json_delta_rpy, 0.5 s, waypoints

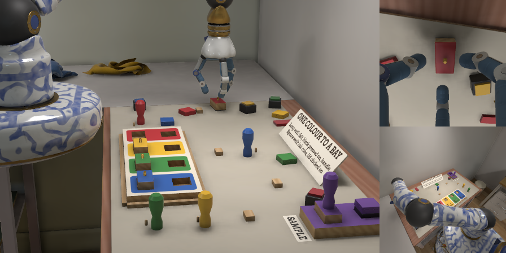R 535 271 69, -1 1 -100, 93 -37 -1, 48, tips 0 -32 147, 28 16 147, -28 16 146. Base. Camera 267 -1256 507, 12 94 -33, 99 -13 0

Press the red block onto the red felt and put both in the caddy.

{"arm": {"position": {"x": 3.8, "y": -3.2, "z": -28.3}, "rotation": {"roll": -0.6, "pitch": -0.4, "yaw": 0.0}, "grip": 0.19, "thumb": {"thumb_x": 0.0, "thumb_y": 12.5, "thumb_z": 0.0}, "index": {"index_x": -10.2, "index_y": -6.1, "index_z": 0.0}, "middle": {"middle_x": 10.2, "middle_y": -6.1, "middle_z": 0.0}}, "base": {"forward": -0.1, "left": -0.1, "turn_left": 0.0}}
